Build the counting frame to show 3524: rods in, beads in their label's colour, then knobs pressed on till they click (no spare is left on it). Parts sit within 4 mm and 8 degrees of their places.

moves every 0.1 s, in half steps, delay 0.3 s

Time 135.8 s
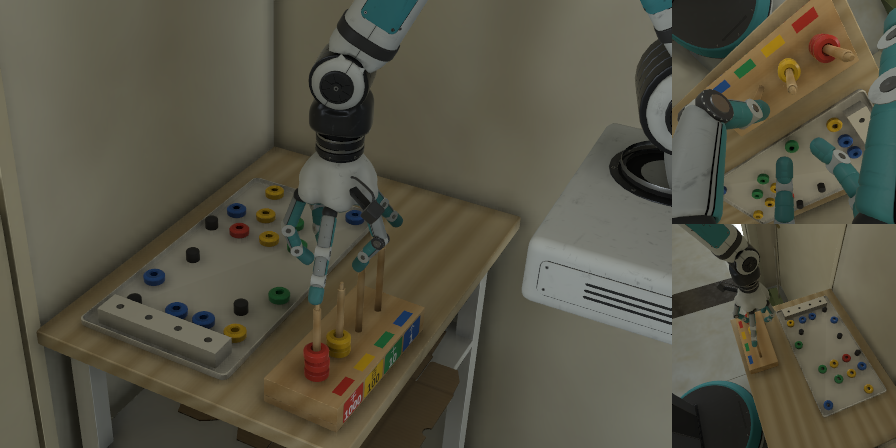C532 R504682530499600500413500549053t500465646i610465632m521528647r480528646l393465634e562537517

R478504606502494500500l497499497
R478510604502494500500
R478514604502494500500l497499498
R478520602502494500500l497499497
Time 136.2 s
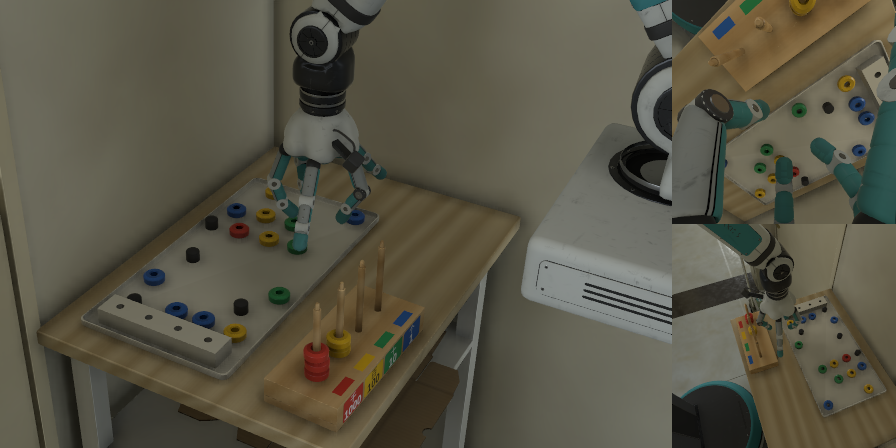C532 R499680549500600499412500548054t500465646i612464629m521528647r480528646l390464632e560540525

R476522602500494500500l498500498
R476524602500494500500l499500499
R479528600502494500500
R479532598502494500500
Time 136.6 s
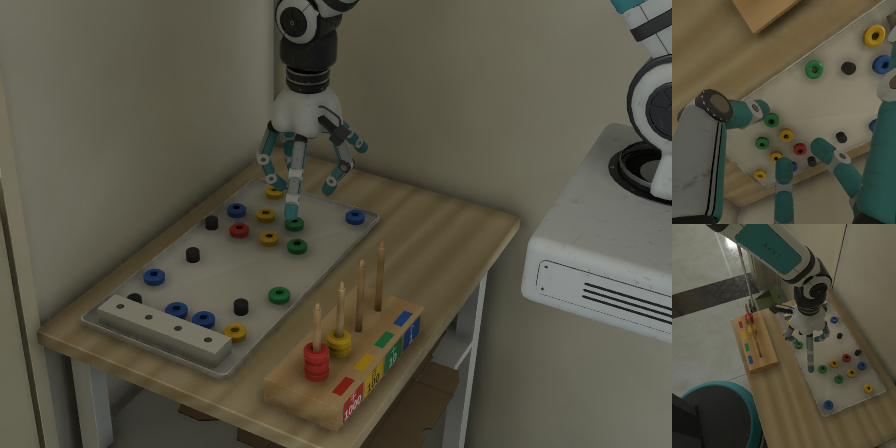C532 R493684575500600499410500543054t500465646i613463629m521528647r480528646l388463630e553550539

R479534598502494502500
R477536598502494502500
R477540596502494500500
R480546592502494500500
